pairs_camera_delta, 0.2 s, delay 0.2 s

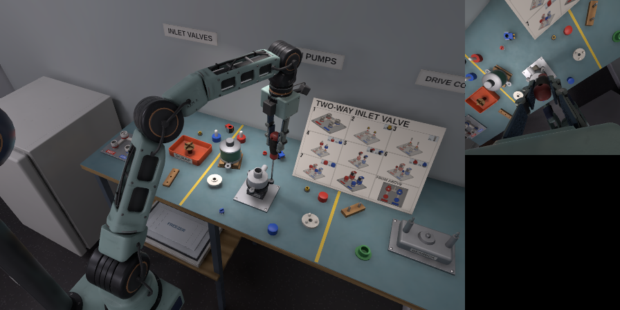R 134 -41 967, 2 73 68, 65 51 -57, 31. Base. Camera 868, -2 -74 -68

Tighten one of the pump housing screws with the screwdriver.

position x=-1 y=-5 z=-3 rotation rx=+0.1 ry=-5.3 rz=-4.9 grip=-31 | base forward=+0 left=+0 turn_left=+0.0
